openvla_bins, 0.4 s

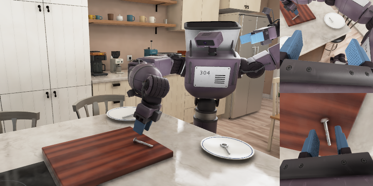R 7 129 837, -30 87 39, 54 -18 82, 36. L 494 -246 1026, -95 29 7, 1 -21 98, 94. Camera 405, 0 -97 -22

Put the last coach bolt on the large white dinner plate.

128 160 132 128 126 128 97 128 128 128 128 128 128 255
